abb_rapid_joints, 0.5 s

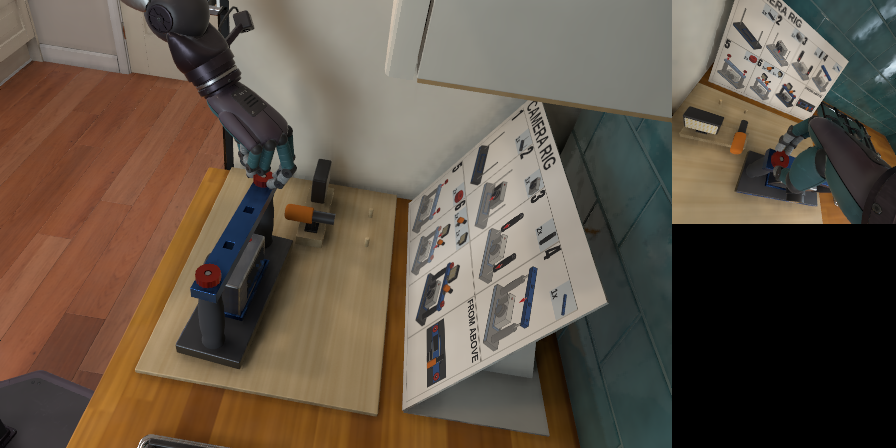R joints -86 59 -63 104 56 23 10, 499 293 166, 0 1 -100, 99 -12 0, 19, tips 12 30 124, 24 63 125, 7 65 125, -10 43 56, -22 41 51. Torso joints 864. Camera 753 -267 643, -18 72 -68, 94 33 10
MoveAbsJ [-86.0,59.1,-62.9,103.7,56.0,22.9,9.6], vmax, fine, tool0;
g_MoveTo 19.2;
Set_thumb [12.4,30.1,124.1];
Set_index [24.1,63.1,125.0];
Set_middle [7.1,65.5,125.1];
Set_ring [-10.1,43.2,55.8];
Set_little [-21.9,41.3,50.7];
Set_torso [864.5];

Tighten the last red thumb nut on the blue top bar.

MoveAbsJ [-86.1,59.5,-63.3,103.7,55.8,23.4,10.3], vmax, fine, tool0;
g_MoveTo 37.6;
Set_thumb [12.5,17.4,123.5];
Set_index [24.7,74.6,124.5];
Set_middle [7.1,77.5,124.8];
Set_ring [-10.1,42.2,57.8];
Set_little [-21.8,40.3,51.7];
